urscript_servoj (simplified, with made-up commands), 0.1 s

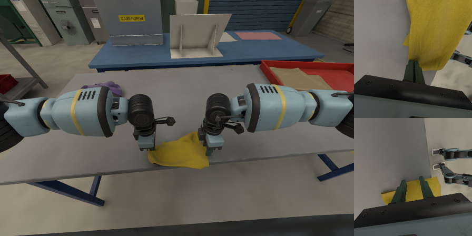R joints 117 35 -104 109 -92 78 -18, 447 -139 16, -8 0 -100, -100 -3 8, 34. L joints 115 27 -99 106 83 -80 -10, 462 83 22, 1 0 -100, -100 -1 -1, 2. Torso joints 382. Base. Head -3 48. Camera 202 -4 482, 67 -3 -74, -5 -100 0
right: servoj([2.0477, 0.6074, -1.8128, 1.9020, -1.5977, 1.3614, -0.3104])
right: rq_move(177)
left: servoj([1.9993, 0.4696, -1.7310, 1.8436, 1.4482, -1.3973, -0.1725])
left: rq_move(250)
set_torso([0.382])
set_base([0.000, 0.000, 0.0000])
set_head([-0.0520, 0.8398])

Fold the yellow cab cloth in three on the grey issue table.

right: servoj([2.0468, 0.6098, -1.8178, 1.9153, -1.6207, 1.3532, -0.2951])
right: rq_move(176)
left: rq_move(245)
